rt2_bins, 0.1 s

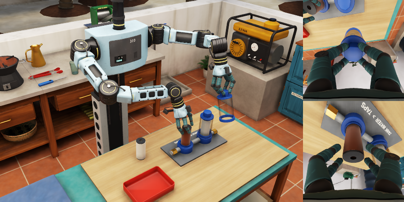R 525 103 161, 30 23 -93, -60 80 0, 53, tips 19 -35 132, 19 34 131, -19 34 131, -19 -34 131. L 599 254 363, 32 0 -95, 15 99 5, 18, tips 20 16 130, 19 -18 130, -19 -17 130, -19 17 130. Base. Camera 1387 -754 1065, -69 50 -53, 58 81 1

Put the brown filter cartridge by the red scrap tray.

0 128 128 128 128 128 128 133 128 128 128 128 128 128 128 128 128 128 128 128 128 128 128 128 128 128 247 128 128 128 128 128 128 128 128 128 128 128 128 128 128 128
